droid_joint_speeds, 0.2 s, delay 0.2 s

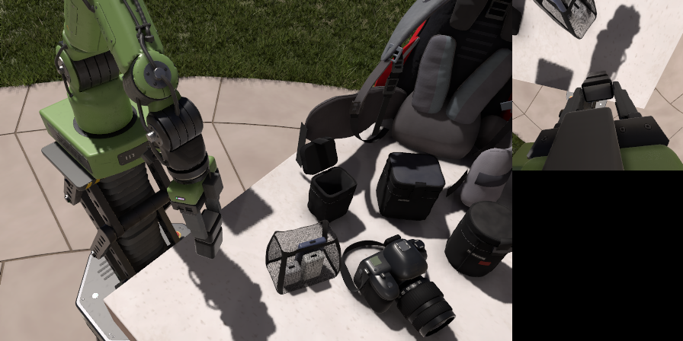R joints 7 31 -5 109 -10 32 -30, 439 -43 154, 16 7 -98, 41 -91 0, 55. Torso joints 333. Camera 804 -329 768, -45 52 -72, 73 68 4

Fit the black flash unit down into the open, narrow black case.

[-0.40, -0.07, 0.22, -0.39, 0.32, 0.40, 0.82, 0.52, 0.000]
